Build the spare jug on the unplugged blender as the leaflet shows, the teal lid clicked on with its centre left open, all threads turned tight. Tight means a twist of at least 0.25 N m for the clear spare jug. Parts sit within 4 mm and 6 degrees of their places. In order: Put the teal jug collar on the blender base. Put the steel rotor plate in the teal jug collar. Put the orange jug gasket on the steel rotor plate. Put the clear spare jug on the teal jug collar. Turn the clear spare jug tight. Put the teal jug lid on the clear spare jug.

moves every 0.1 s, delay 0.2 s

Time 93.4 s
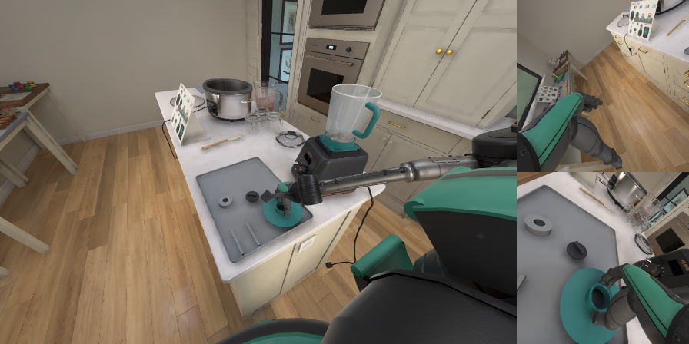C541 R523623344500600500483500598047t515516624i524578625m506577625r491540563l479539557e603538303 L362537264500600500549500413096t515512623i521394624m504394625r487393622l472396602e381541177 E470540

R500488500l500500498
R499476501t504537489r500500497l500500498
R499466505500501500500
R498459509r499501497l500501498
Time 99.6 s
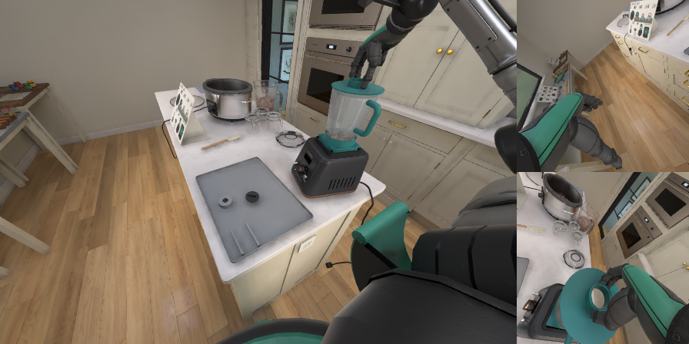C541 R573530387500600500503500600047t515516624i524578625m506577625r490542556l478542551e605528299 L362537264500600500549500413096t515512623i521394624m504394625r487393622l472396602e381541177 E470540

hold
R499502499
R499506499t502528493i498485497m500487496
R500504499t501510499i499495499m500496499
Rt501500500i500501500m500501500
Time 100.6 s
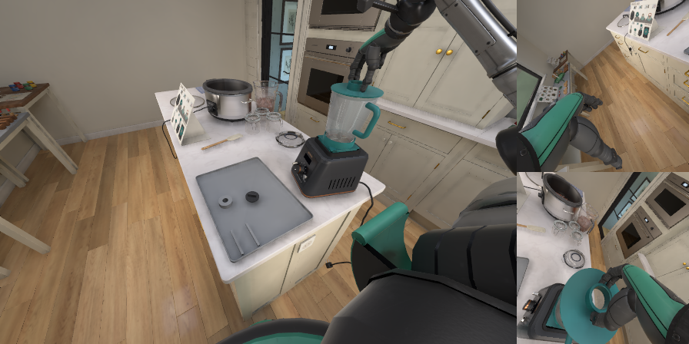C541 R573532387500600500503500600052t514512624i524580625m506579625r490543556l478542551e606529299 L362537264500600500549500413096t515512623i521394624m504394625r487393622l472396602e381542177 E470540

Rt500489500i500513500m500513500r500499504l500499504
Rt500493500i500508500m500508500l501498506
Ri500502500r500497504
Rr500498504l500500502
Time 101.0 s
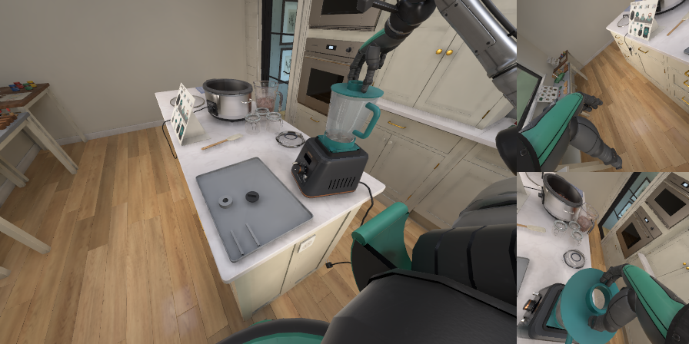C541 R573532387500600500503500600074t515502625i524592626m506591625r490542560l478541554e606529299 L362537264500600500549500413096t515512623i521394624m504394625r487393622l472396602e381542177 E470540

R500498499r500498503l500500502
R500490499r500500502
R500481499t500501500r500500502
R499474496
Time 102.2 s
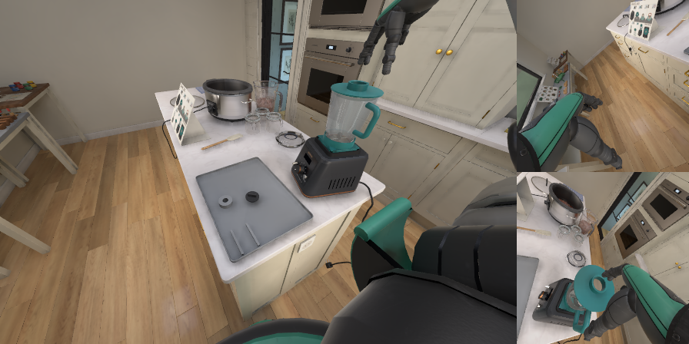C541 R569516367500600501503499600096t515488623i524605625m506606625r490540566l479539560e607528297 L362537264500600500549500413096t515512623i521394624m504394625r487393622l472396602e381542177 E470540

R497498490
R499499496
hold
hold
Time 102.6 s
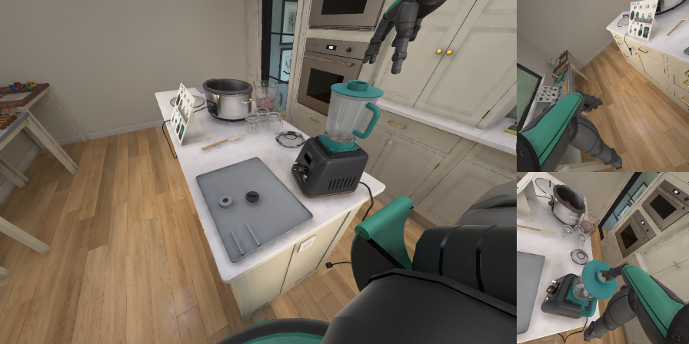C541 R568514360500600501503499600096t515488623i524604625m506606625r490540566l479539560e608529296 L362537264500600500549500413096t515512623i521394624m504394625r487393622l472396602e381542177 E470540

hold
hold
hold
hold
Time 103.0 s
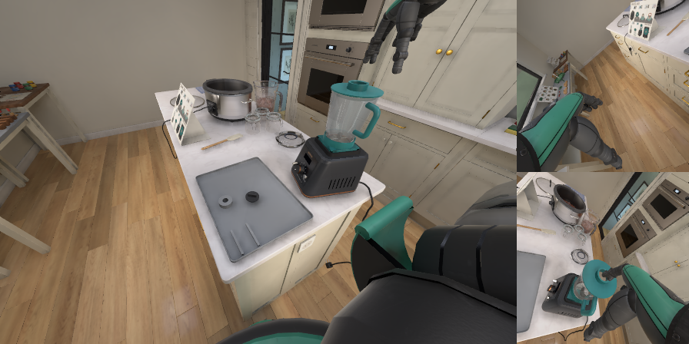C541 R568514360500600500503500600096t515488623i524604625m506606625r490540566l479539560e608529296 L362537264500600500549500413096t515512623i521394624m504394625r487393622l472396602e381542177 E470540

hold
hold
hold
hold
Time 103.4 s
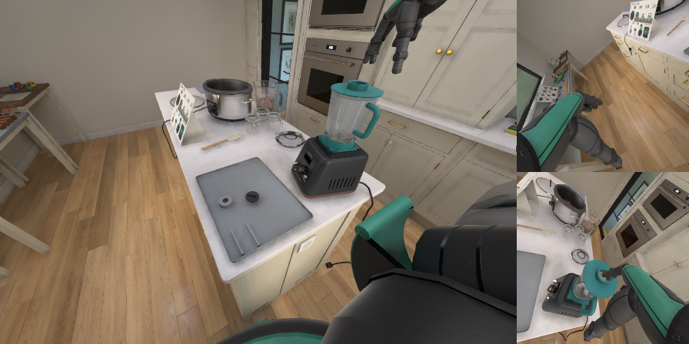C541 R568514360500600500503500600096t515488623i524604625m506606625r490540566l479539560e608529296 L362537264500600500549500413096t515512623i521394624m504394625r487393622l472396602e381542177 E470540

hold
hold
hold
hold
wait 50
done
